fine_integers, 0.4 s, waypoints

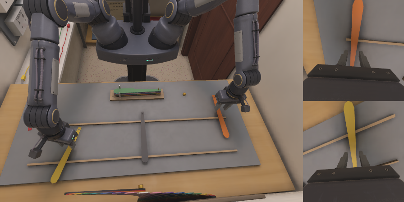R 633 -304 874, 6 -2 -100, -28 -96 0, 35. L 497 379 874, 0 0 -100, 0 -100 0, 35. Base. Camera 857 -36 1552, -52 10 -85, 8 99 7
63265,-30363,87354,30989,-4472,1029,3529,49698,37934,87420,-31378,-39,-25,3517,0,0,0

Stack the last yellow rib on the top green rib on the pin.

63278,-30297,84824,31010,-4331,1021,3529,49760,37830,87436,-31379,-35,-24,3517,1,23,2
